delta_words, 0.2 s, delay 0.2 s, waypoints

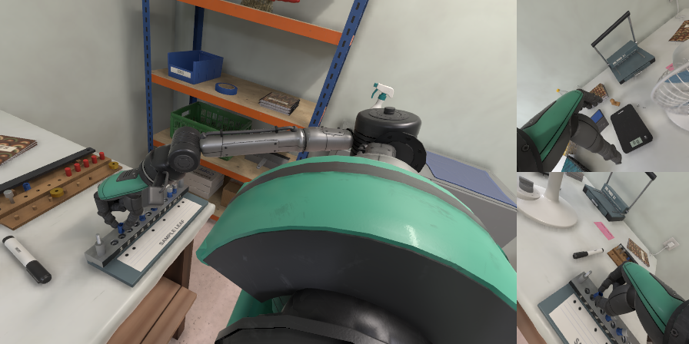R -190 404 338, -5 100 0, -100 -5 -1, 0, tips 15 36 124, 16 58 125, 6 45 63, -10 43 56, -22 41 51. L -470 92 -188, 0 100 0, 95 0 -32, 96, tips 15 12 123, 21 -106 124, 4 -106 125, -13 -107 122, -28 -104 102. Base. Head -72 30. Camera 1224, 12 55 83, 98 -22 0

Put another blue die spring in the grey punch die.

R down 5 near 2 ccw 1 close 1t501509497i501491497m500500500r500500500l500500500 L right 0 tipaway 0 B501501500 E500500
